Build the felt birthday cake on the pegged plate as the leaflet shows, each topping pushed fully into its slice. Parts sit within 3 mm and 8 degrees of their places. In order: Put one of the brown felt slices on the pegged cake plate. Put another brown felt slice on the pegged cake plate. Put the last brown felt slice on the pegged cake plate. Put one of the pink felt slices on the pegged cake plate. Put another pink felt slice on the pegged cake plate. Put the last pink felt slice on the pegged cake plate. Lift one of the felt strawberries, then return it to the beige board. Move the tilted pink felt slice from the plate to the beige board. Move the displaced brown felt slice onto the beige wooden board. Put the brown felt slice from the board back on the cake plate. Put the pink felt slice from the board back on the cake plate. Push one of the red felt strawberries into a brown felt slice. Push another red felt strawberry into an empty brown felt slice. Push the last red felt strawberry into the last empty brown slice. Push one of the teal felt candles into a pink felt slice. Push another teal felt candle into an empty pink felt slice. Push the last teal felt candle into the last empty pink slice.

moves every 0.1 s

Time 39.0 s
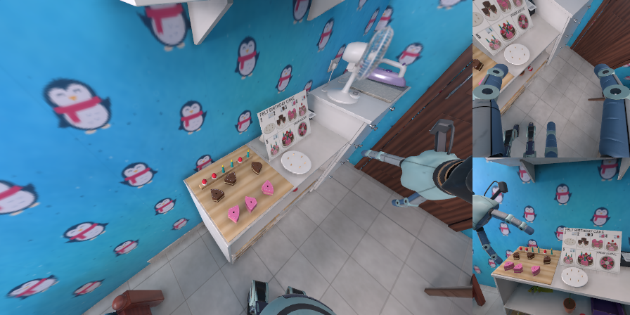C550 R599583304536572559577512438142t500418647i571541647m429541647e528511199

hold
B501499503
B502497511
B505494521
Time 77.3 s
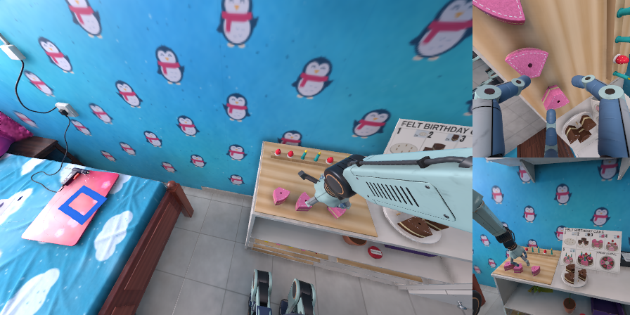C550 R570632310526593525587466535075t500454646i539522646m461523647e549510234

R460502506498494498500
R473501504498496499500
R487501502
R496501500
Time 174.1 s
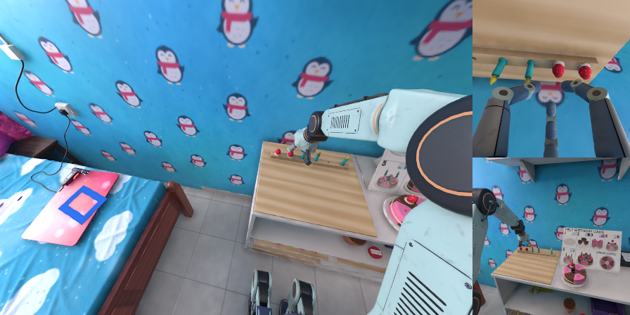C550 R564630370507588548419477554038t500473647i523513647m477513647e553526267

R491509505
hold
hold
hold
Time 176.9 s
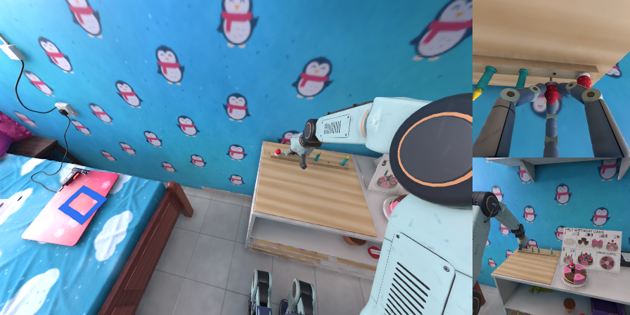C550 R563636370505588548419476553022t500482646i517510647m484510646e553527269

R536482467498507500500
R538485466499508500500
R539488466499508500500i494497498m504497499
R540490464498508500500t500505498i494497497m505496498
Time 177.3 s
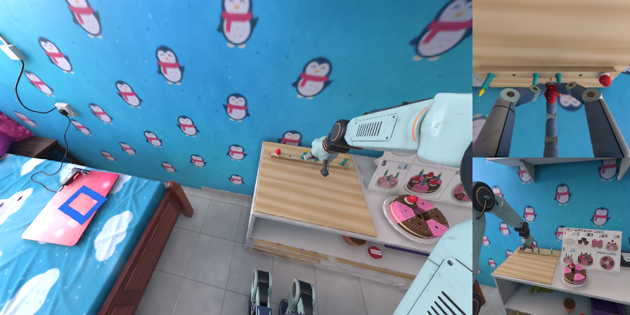C550 R581628354511588546426476563022t500482646i516510647m484510646e556520258

R540493464498508500500
R539497464499508500500m505497498
R540499463499509500500i495497498
R541500463499509500500t500504498i496497498m505498498
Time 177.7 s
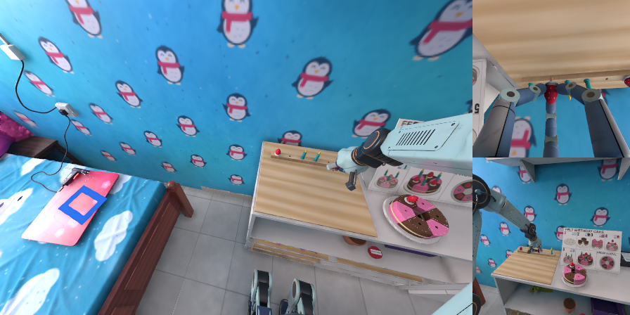C550 R596626339515589543433477571021t500482646i516510646m483509646e558516249

R541500464499508499500i495497498
R541500464499508499500m505497498
R540501464499508500500
R540501464500508499500
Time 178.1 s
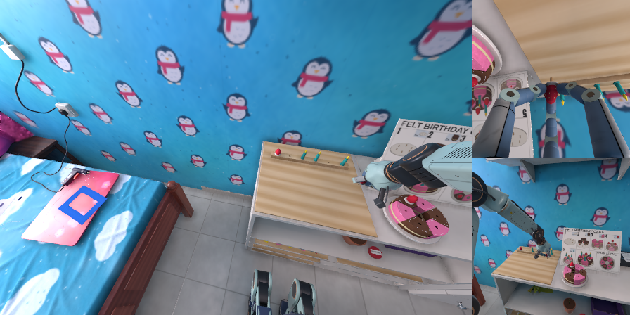C550 R616626321520589540444477579021t500482646i516510646m484509646e560514244

R540500463500509499500
R540500463499509499500
R540501464499508499500
R540501463500508499500
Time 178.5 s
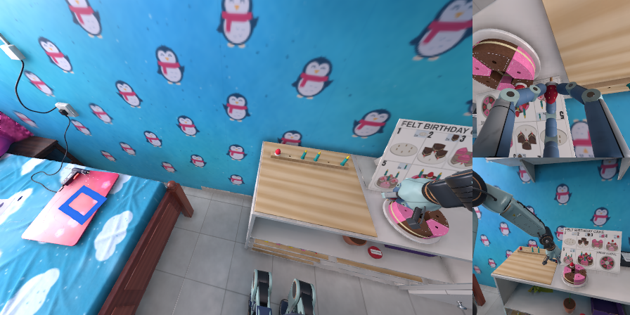C550 R633626305526589537454478586021t500482646i516510646m484509646e563514242

R539502464500509499500
R537504466500508499500t500503499i496497498m504498498
R530506474500506499500
R520507482500504499500
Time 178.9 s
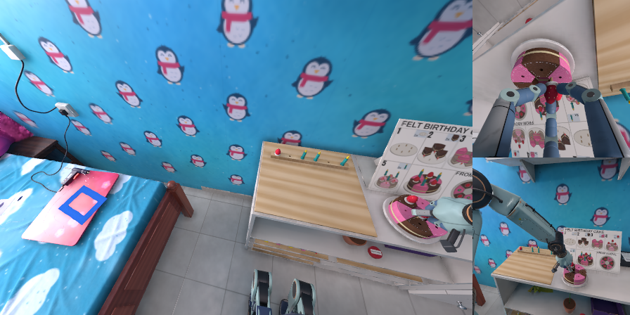C550 R649627290531589535463477590021t500482646i516509646m484509646e569515241

R510504491m503499499
R503501497500501500500
hold
hold
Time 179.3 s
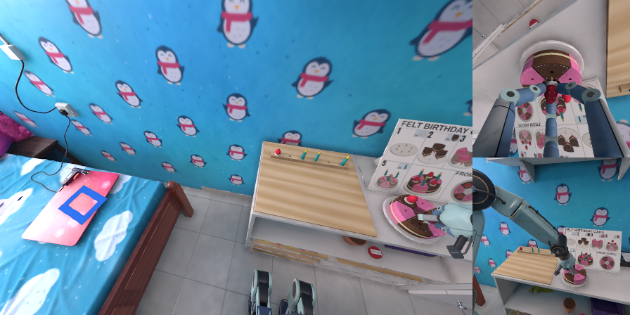C550 R651628288532588534465477591021t500482646i516509646m484509646e570515241

hold
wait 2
R499501500
R499504500500501499500
R499506500500501498500
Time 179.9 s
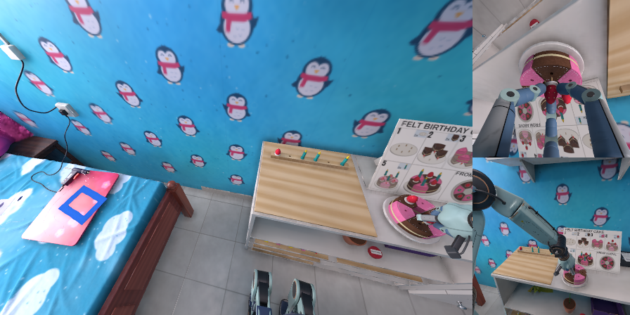C550 R651629288533588534466478591021t500482646i516509646m484509646e570516241

R499506500
R499505500
R500505500
R500506500
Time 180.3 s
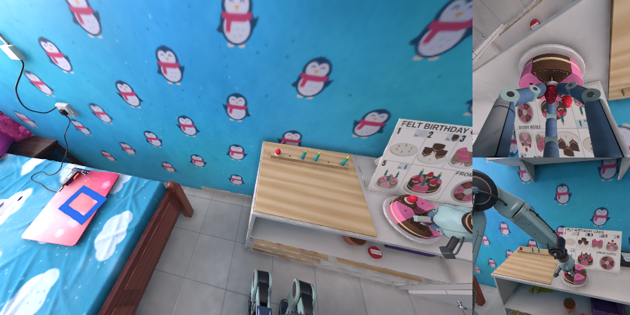C550 R651632288533588534466478591021t500482646i516509646m484509646e571516242

R500506500
R500505500
R500505500
R500505500i496498499m503497499
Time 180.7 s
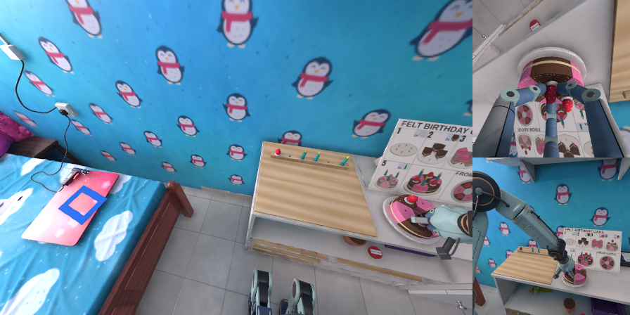C550 R651634288533588534466478591021t500482646i516509646m484509646e573517243

R500506500
R500505500
hold
R500500500
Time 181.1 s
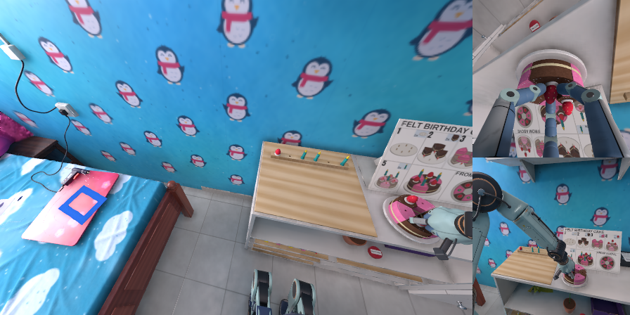C550 R651635288533588534465478591021t500482646i516510647m483508646e574517243

hold
Rt500504499m505499498
hold
hold
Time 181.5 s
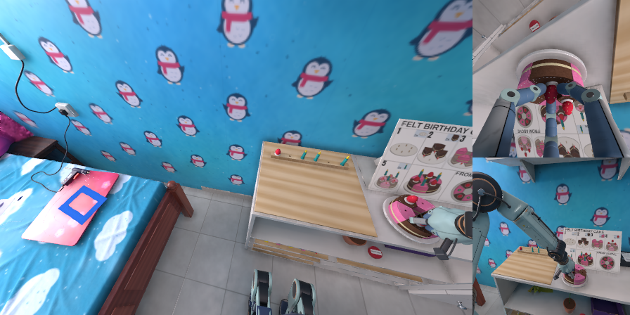C550 R651635288533588534466478591021t500482647i516510647m484509646e574517243

hold
Rt500502499i497498498m503498499
Rt500501500i499499500m501499500
Rt500499500i501501500m499501500
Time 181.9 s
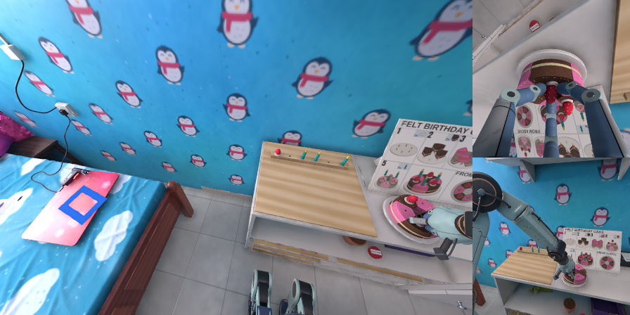C550 R651635288533588534466478591022t500481647i516510647m483509647e574517243

Rt500497500i503502500m497502500
Rt500494500i505503500m495503500
Rt500494500i506503500m494503500
Ri504502500m497502500
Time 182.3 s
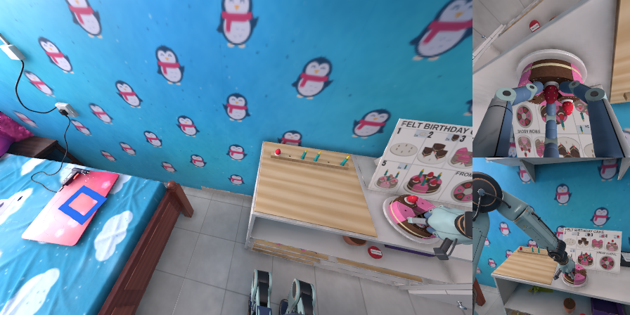C550 R651635288533588534466478591034t500475647i521513647m478512647e574517243

Ri502500500
hold
hold
R500488500
R498477502t500498500i501501500m499501500
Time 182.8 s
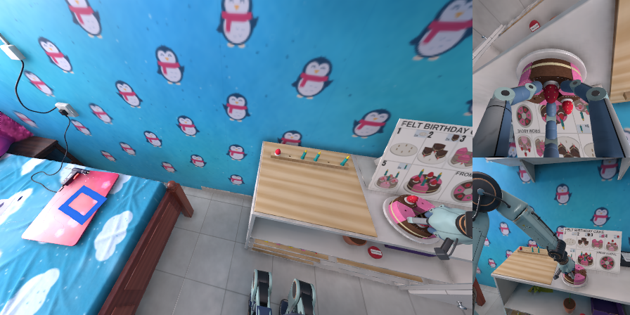C550 R651633288533588534466478591035t500475647i523513647m478513647e572517243

R489474508499497500500
R480476517499493501500
R471486524499490501500
R464498530498488502500
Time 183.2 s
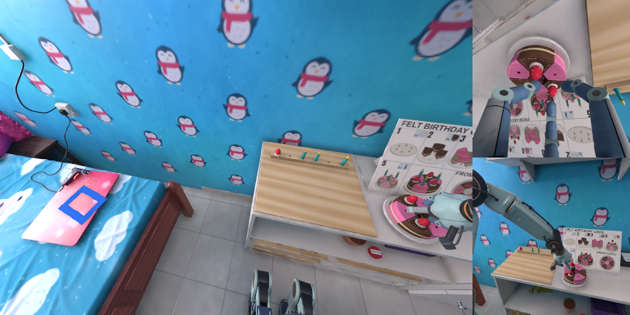C550 R645624293531588535460478589038t500473647i523513647m477513647e564513240

R461503532499488502500
R461503532500488502500
R461503532500487502500
R461503533500486502500
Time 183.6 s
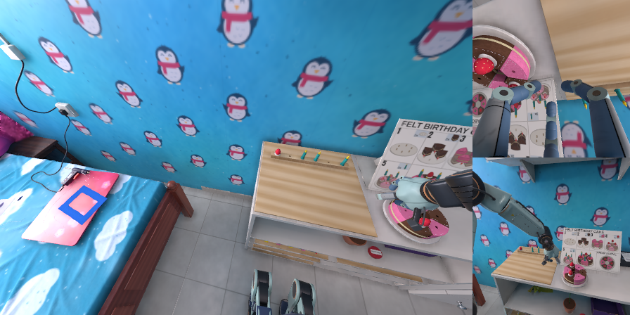C550 R626625309521590539442479579038t500473647i523514647m477514647e561513242

R461503532500487501500
R461503532501487501500
R461503532501487502500
R461503532501487502500
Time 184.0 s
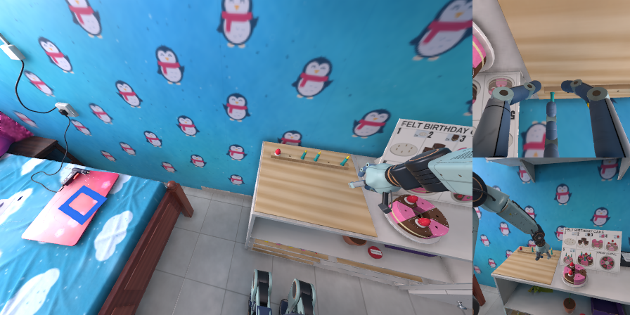C550 R610627322513590542430478568038t500473647i523514647m477514647e560514245

R461503533502487501500
R461504532502487501500
R462503532502487501500
R462503532503487501500
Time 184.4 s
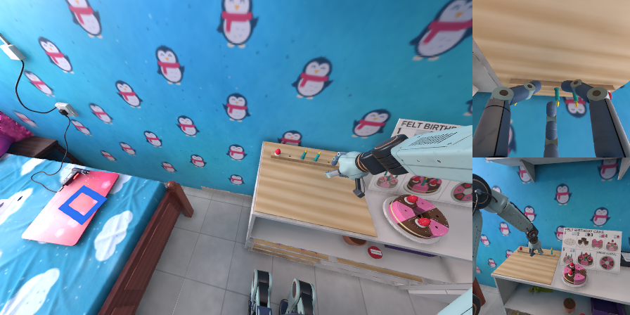C550 R591628338502589545417476551038t500473647i523514647m477514647e559516250

R461503532503488501500
R461503532503488501500
R461503533504487501500
R461503532504487501500
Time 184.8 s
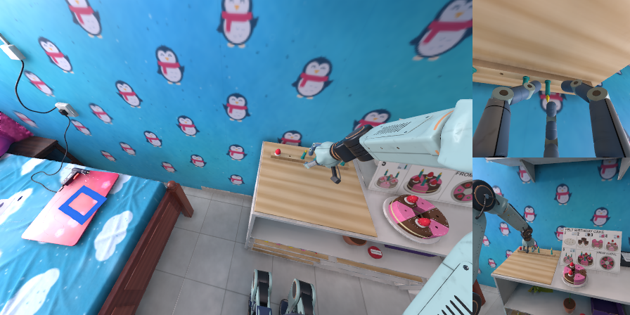C550 R574630352492587549409473533038t500473647i523514647m477514647e558520258

R461503532504488500500
R462502532505488500500
R462503532505488501500
R465503530505489501500
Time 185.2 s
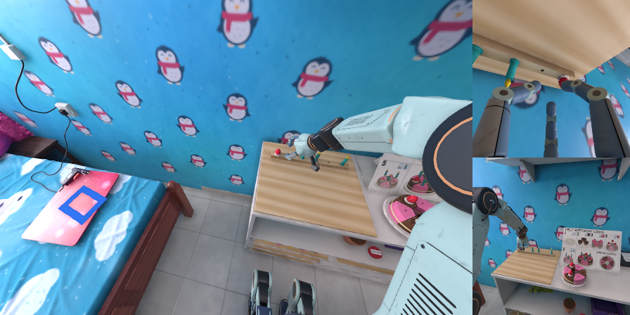C550 R556631367483584551405472514038t500473647i523514647m477514647e555525266

R472502523504491500500
R481501516503494500500
R490500508
hold
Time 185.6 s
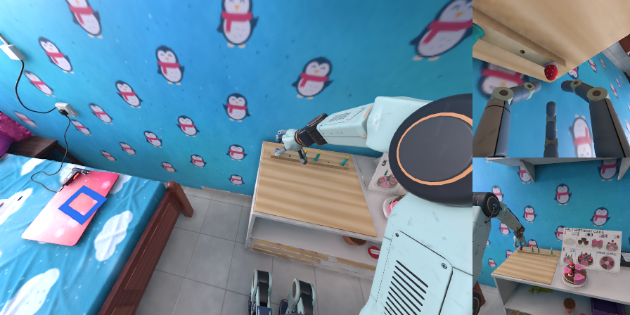C550 R547632374478582553404472504038t500473647i523514647m477514647e553529271

hold
hold
hold
R502510501
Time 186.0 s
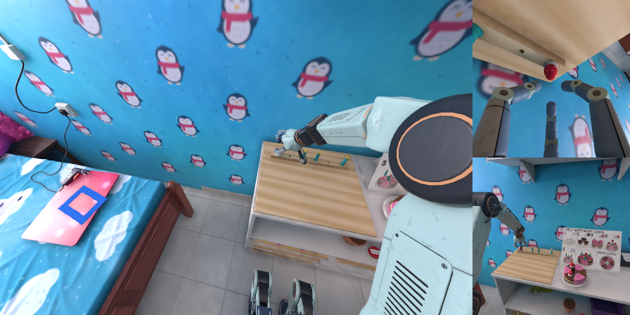C550 R547632374478582553404471504038t500473647i523514647m477514647e553529271

R503519502
R502520501
R500517500t500502500i499499500m501499500
R499513500t500505498i495497498m505497498
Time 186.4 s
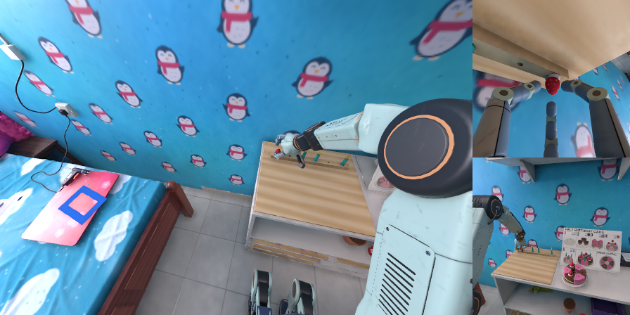C550 R548640374478582553404471504038t500473647i523513647m477513647e554532275

R500510500t500504500i497498500m503498500
R500506500t500504499i496498499m503498499
Rt500499501i501501501m499501501
Rt500499500i500500501m500500501
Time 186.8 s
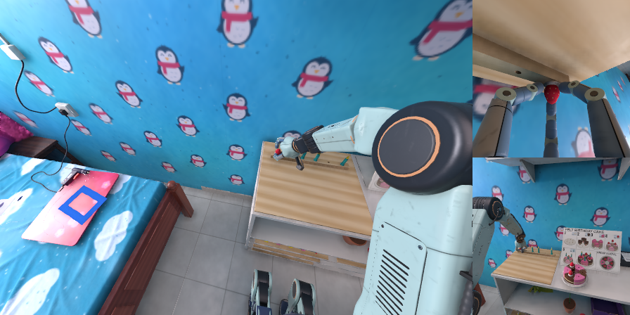C550 R548643375478582553404472504030t500477647i520512646m480512646e554534276

Rt500504500i497498500m504498500
Rt500505500i495497500m504498500
Rt500505500i495497500m504497500
Rt500501500i499499500m500499500
